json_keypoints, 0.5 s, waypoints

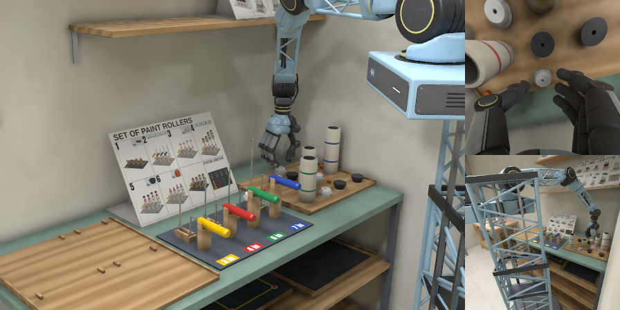R 316 -751 71, 0 -1 -100, 88 47 0, 48, tips 0 -37 176, 30 35 178, 0 34 178, -30 35 178. Base. Camera 508 1262 750, 0 -95 -32, -100 0 1
{"arm": {"points": [316.2, -750.4, 191.2, 286.4, -767.2, 71.3, 346.1, -735.1, 71.2], "thumb": [0.0, -36.6, 175.6], "index": [30.3, 34.6, 177.9], "middle": [0.0, 34.5, 178.0], "ring": [-30.3, 34.7, 178.0]}, "base": [0.0, 0.0, 0.000]}

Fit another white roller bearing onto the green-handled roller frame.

{"arm": {"points": [316.3, -750.3, 161.2, 286.3, -767.0, 41.3, 346.4, -734.9, 41.1], "thumb": [0.0, -36.4, 175.3], "index": [30.3, 34.2, 177.8], "middle": [0.0, 34.2, 177.6], "ring": [-30.3, 34.0, 177.9]}}
